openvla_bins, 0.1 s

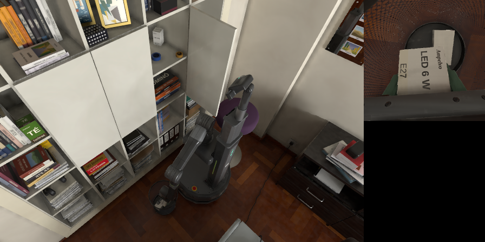R -151 725 1999, -5 65 76, -83 -45 32, 59. Camera 2237, 2 -61 -79

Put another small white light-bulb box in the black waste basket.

128 132 134 128 128 128 127
